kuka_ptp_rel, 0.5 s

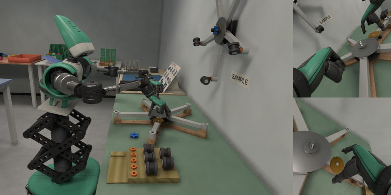R joints 103 51 -90 96 57 -74 67, 636 -230 109, 0 0 -100, 96 -29 0, 96, tips 15 -11 123, 23 103 125, 6 105 125, -10 40 66, -21 39 60. L joints 87 40 -70 88 79 -40 1, 664 42 144, 23 -29 -93, -68 64 -37, 0, tips 21 -44 80, 18 -48 125, 6 -44 74, -10 -40 66, -22 -39 60. Torso joints 170. Base. Camera 451 -1355 590, 9 95 -31, 100 -7 6

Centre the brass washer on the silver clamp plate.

R: PTP_REL {A1 -0.50, A2 -0.06, A3 -0.16, A4 -0.14, A5 -0.43, A6 0.46, A7 0.22}
R: GRIP(80.4)
R: SET_thumb({thumb_x 0.1, thumb_y 11.7, thumb_z 2.3})
R: SET_index({index_x -0.3, index_y -12.8, index_z 1.3})
R: SET_middle({middle_x -0.1, middle_y -11.8, middle_z -0.2})
